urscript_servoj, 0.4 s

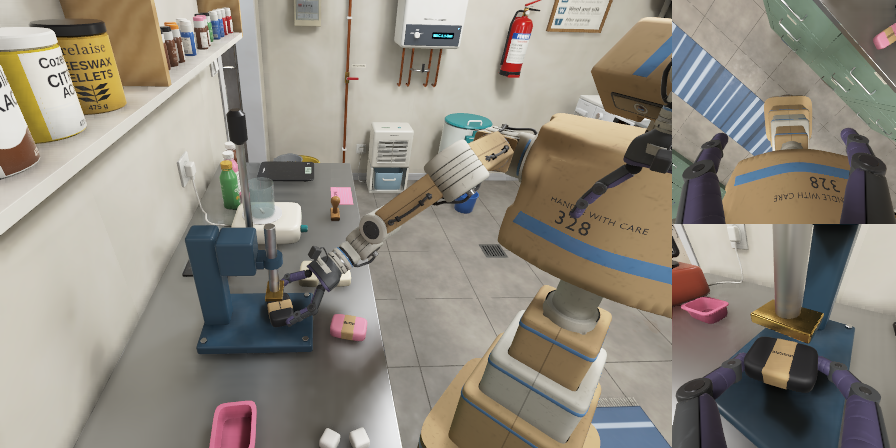R joints 105 -9 142 100 8 -54 -56, 595 -489 54, 87 -25 -42, -28 -96 -1, 72, tips 0 -47 146, 0 41 146. L joints 171 -8 -121 86 -41 77 -72, 300 3 356, 6 2 -100, -1 -100 -2, 126, tips 0 75 146, 0 -74 147. Torso joints 490. Camera 962 -16 663, -63 -55 -55, -67 74 3
servoj([1.8409, -0.1555, 2.4735, 1.7399, 0.1465, -0.9486, -0.9785]) # right
rq_move(110) # right
set_thumb([0.000, -0.047, 0.146]) # right
set_index([0.000, 0.041, 0.146]) # right
servoj([2.9904, -0.1323, -2.1185, 1.5080, -0.7118, 1.3360, -1.2528]) # left
rq_move(0) # left
set_thumb([0.000, 0.075, 0.146]) # left
set_index([0.000, -0.074, 0.147]) # left
set_torso([0.490])

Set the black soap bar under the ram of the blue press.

servoj([1.7865, -0.1696, 2.4941, 1.6755, -0.0025, -0.8967, -0.8334]) # right
rq_move(139) # right
set_thumb([0.000, -0.009, 0.137]) # right
set_index([0.000, -0.010, 0.127]) # right
servoj([2.9890, -0.1326, -2.1168, 1.5093, -0.7132, 1.3363, -1.2512]) # left
set_thumb([0.000, 0.074, 0.146]) # left
